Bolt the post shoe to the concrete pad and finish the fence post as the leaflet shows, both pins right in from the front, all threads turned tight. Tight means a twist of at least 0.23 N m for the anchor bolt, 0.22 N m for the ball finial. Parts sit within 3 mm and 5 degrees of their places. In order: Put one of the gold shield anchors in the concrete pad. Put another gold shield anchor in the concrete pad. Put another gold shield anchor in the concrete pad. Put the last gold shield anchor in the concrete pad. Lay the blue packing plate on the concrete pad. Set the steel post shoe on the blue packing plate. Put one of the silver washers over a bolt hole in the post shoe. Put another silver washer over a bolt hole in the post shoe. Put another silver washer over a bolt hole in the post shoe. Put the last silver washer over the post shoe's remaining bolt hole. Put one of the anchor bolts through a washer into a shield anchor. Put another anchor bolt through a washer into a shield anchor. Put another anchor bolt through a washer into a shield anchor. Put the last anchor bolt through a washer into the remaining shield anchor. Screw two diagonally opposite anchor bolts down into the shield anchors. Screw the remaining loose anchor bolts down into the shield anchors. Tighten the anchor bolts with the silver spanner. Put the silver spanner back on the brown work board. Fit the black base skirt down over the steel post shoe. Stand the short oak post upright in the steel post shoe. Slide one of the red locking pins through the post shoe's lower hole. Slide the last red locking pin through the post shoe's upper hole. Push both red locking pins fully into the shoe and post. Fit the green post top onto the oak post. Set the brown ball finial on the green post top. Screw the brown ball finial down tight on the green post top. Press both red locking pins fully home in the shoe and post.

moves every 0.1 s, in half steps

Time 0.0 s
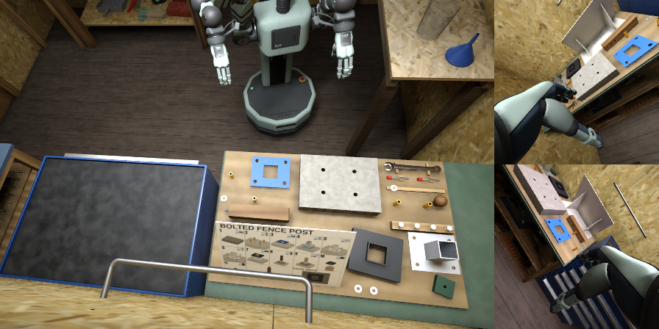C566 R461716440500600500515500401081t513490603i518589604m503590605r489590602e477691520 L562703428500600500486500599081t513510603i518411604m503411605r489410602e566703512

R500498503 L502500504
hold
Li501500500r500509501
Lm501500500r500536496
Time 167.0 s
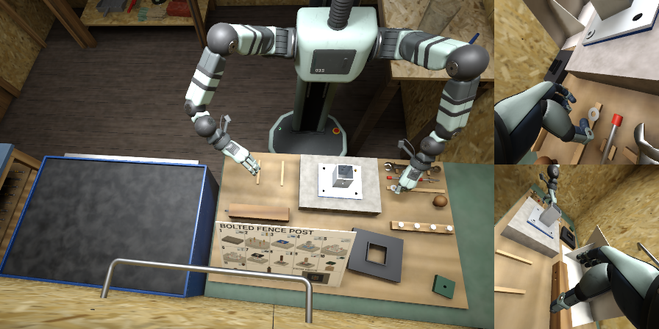C566 R478730349521596483578473444081t513490603i518589604m503590605r489590602e468651415 L620769336500600500548500587023t513485591i513437592m505463562r491466555e631659385

hold
L499500502
hold
hold
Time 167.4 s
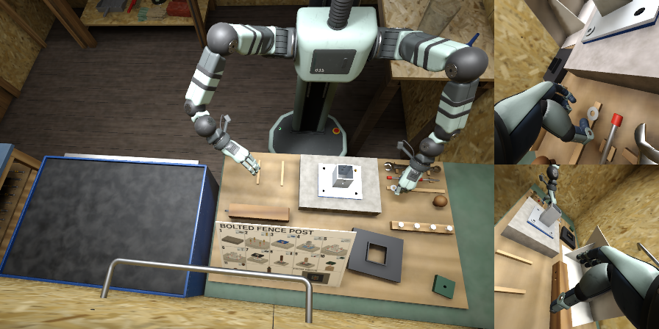C566 R478730349521596483578473444081t513490603i518589604m503590605r489590602e468651415 L620770336500600500548500588023t513485591i513437592m505463562r491466555e631660385

hold
L499512504
L499526504499500502500
L500530503
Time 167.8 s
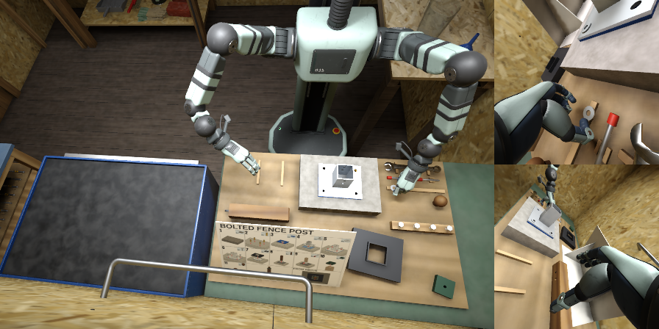C566 R477730349521596483578473444081t513490603i518589604m503590605r489590602e468651415 L620773336500600500548500588023t513485591i513437592m505463562r491466555e632662383

L500528503
L500524503
L500520503
L499512502
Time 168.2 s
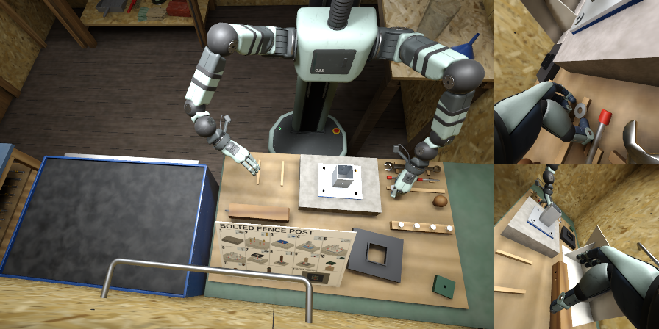C566 R478730349521596483578473444081t513490603i518589604m503590605r489590602e468651415 L620779336500600500548500588023t513485591i513437592m505463562r491466555e632667381

hold
hold
Lt500498500i500502500
Lt501495500i501505500
hold
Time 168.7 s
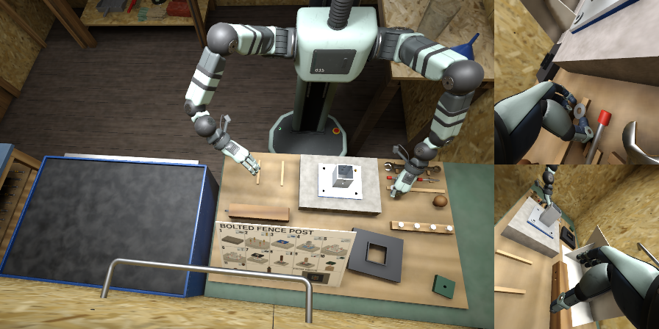C566 R478730349521596483578473444081t513490603i518589604m503590605r489590602e468651415 L620779336500600500548500588018t514482591i514440592m505463562r491466555e632667381

Lt501496500i501505500
Li500505500
Lt500498500i500505500
Lt500498500i501505500
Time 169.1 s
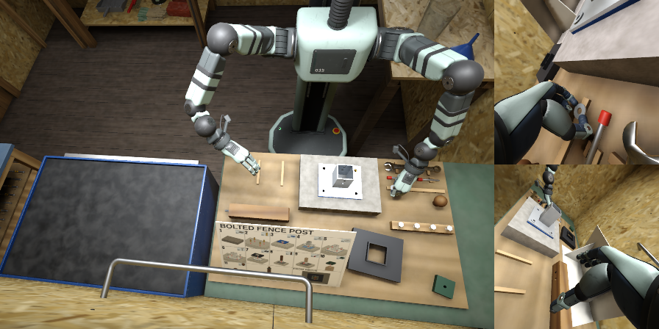C566 R478730349521596483578473444081t513490603i518589604m503590605r489590602e468651415 L620779336500600500548500588013t514480591i514445592m505463562r491466555e632667381

Lt499501499i500501499
Lt500498498i501503498m500500499r500500499
Lt500497498m500500497r500500497
Lt500496499i500503499
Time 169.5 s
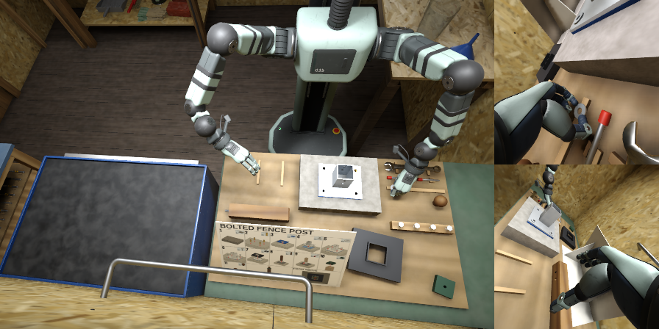C566 R478730349521596483578473444081t513490603i518589604m503590605r489590602e468651415 L620779336500600500548500588012t514479590i515446591m505463561r491466554e632667381

Li500504499m500500497r500500498
Lm500500497r500500498
Lr500500498
hold
L502498501m500500498r500499498
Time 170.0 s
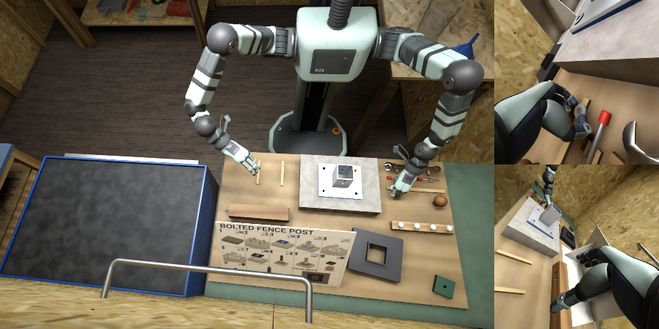C566 R478730349521596483578473444081t513490603i518589604m503590605r489590602e468651415 L620779336500600500548500588012t514478591i514445591m505463557r491466550e632667381

L500480503
L496460505
L482442508500498500500
L467432517
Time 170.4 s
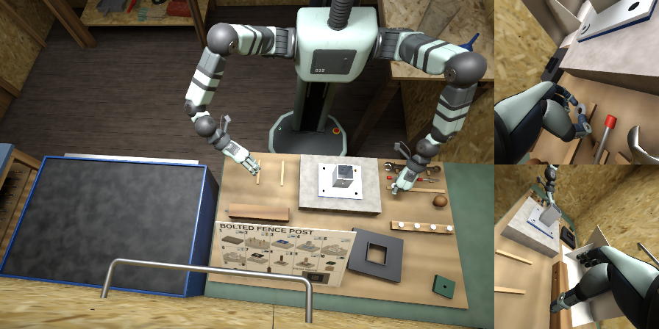C566 R478730349521596483578473444081t513490603i518589604m503590605r489590602e468651415 L618772337500600500548500588011t514478591i514445592m505463555r491465549e631660384

L453426520500496500500
L442428524500494500500
L430446529501492498500
L420466534501492498500
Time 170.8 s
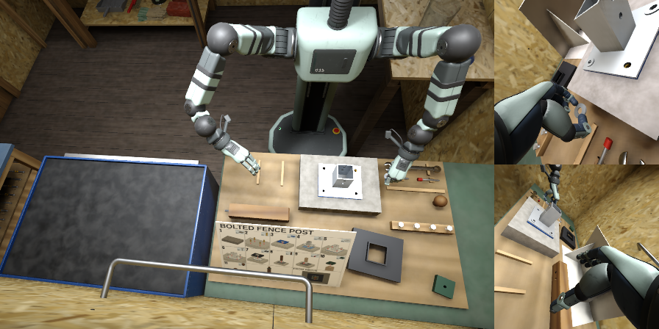C566 R478730349521596483578473444081t513490603i518589604m503590605r489590602e468651415 L608758341500600500545500589011t514478591i514445592m505463555r491465549e619646393

L415486537500492500500
L415496537500492500500
L430504529500492500500
L446510522500494500500
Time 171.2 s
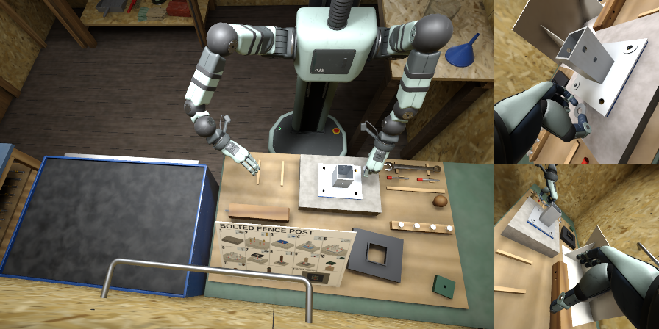C566 R477730349521596483578473444081t513490603i518589604m503590605r489590602e468651415 L587756349500600500538500592011t514478591i514445592m505463555r491465549e602643398

L467518511e454514495
L482524503
L491528498
L496526499
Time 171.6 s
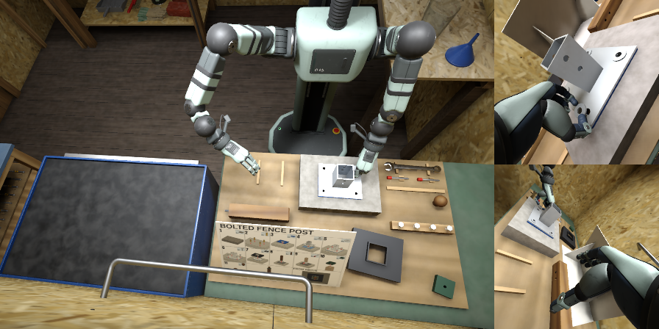C566 R477730349521596483578473444081t513490603i518589604m503590605r489590602e468651415 L582761350500600500537500593011t514478591i514445592m505463555r491465549e595647395

L499514502
hold
hold
L502500501
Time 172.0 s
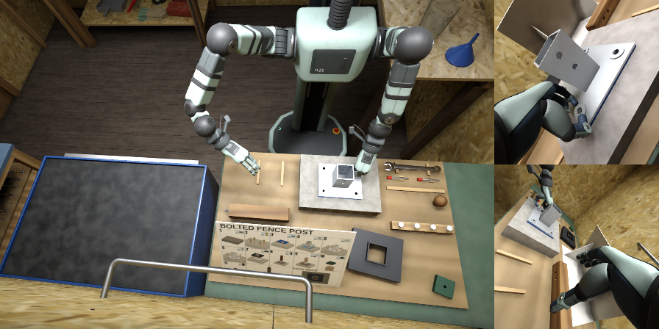C566 R477730349521596483578473444081t513490603i518589604m503590605r489590602e468651415 L581763350500600500537500593011t514478591i514445592m505463555r491465549e595648394

hold
hold
hold
hold
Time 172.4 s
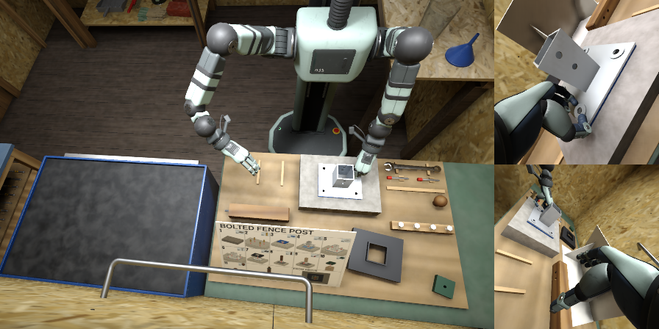C566 R477730349521596483578473444081t513490603i518589604m503590605r489590602e468651415 L581763350500600500537500593011t514478591i514445592m506463555r491465549e595648394

L503504503
L505510504t501498499i501504498m500500499r500499499
L503508503t500499500i500501500r500500499
Lt499500500i500499500m500500501r500501500
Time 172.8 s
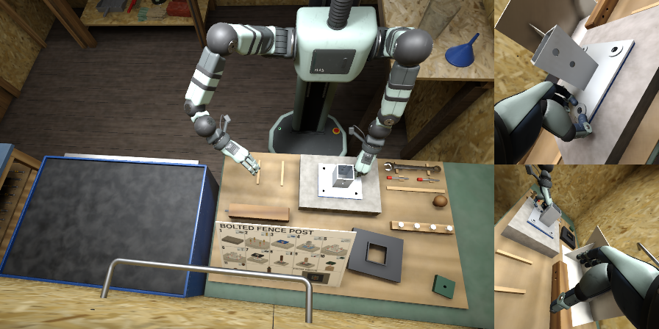C566 R477730349521596483578473444081t513490603i518589604m503590605r489590602e468651415 L582764350500600500537500593012t515478591i515445591m506463554r491465548e595649393

Lt500501500m500500501r500501501
Lt500502500r500500501
Lt500502500i500498500
Lt499504500i499496500
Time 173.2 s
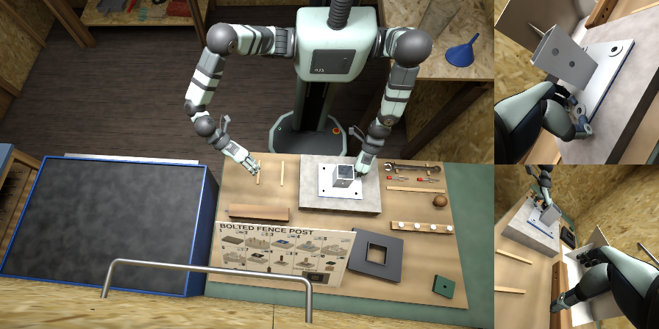C566 R477730349521596483578473444081t513490603i518589604m503590605r489590602e468651415 L582764350500600500537500593014t514480591i515444591m505463555r491465549e595650393

Lt499506500i499491500m500500502r500500502
Lt500504500i499491500m500500504r500501504
Lt500502500i499492500m500500505r500501504
Lm500500504r500501504
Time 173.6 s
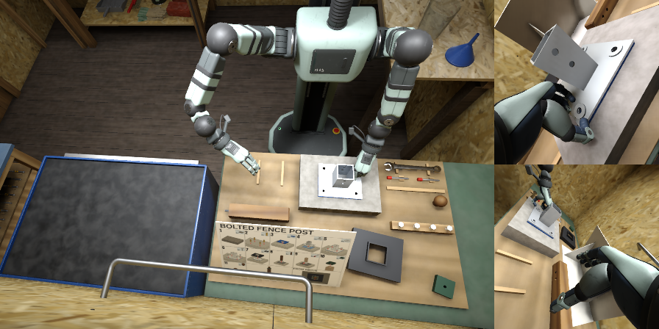C566 R477730349521596483578473444081t513490603i518589604m503590605r489590602e468651415 L582764350500600500537500593024t514485591i513434591m505463560r491466553e595650393

Lm500500503
Li500500501
hold
Li500501501
L503498503i500502501
L506484505i500502500
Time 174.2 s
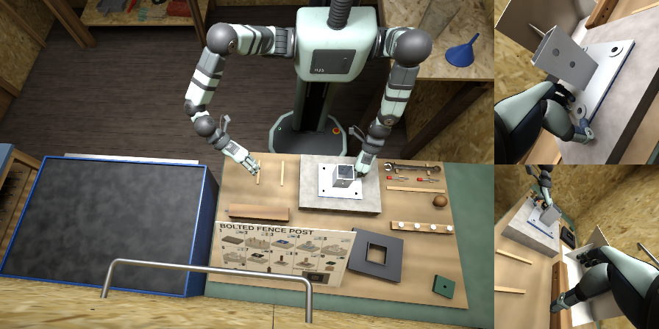C566 R477730349521596483578473444081t513490603i518589604m503590605r489590602e468651415 L582764350500600500537500593024t514485591i513434592m505463562r491467555e595649393

L512470508i500502500
L513466509i500502500
L512470508i500501500
L506482505
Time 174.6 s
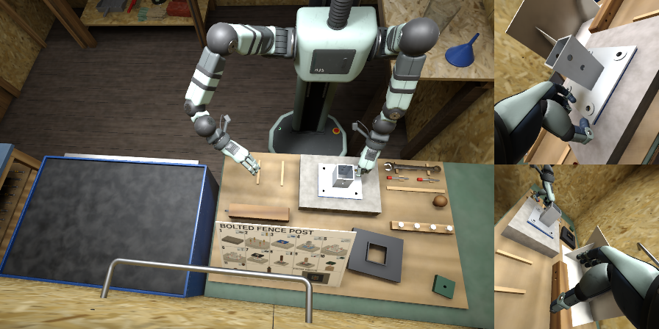C566 R477730349521596483578473444081t513490603i518589604m503590605r489590602e468651415 L584758352500600500537500593022t514485591i513436592m505463562r491467555e597644398

hold
hold
hold
hold
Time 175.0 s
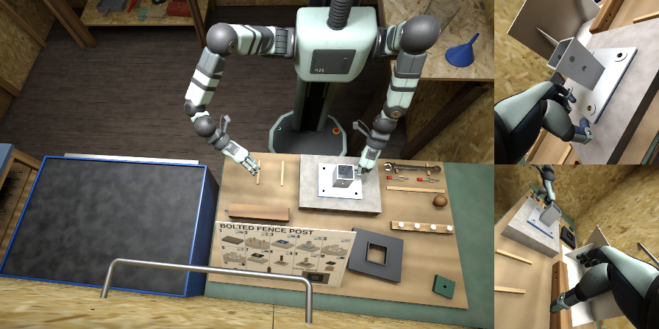C566 R477730349521596483578473444081t513490603i518589604m503590605r489590602e468651415 L584757352500600500537500593022t514485591i513437592m505463562r491467555e597644398

L503498503t500501503i500497504m500500504r500500501
Lt501507510i500489511m499499518r500501511
Lt500517513i502481512m498481535r499491533
Lt501522509i503480507m498454537r498461545
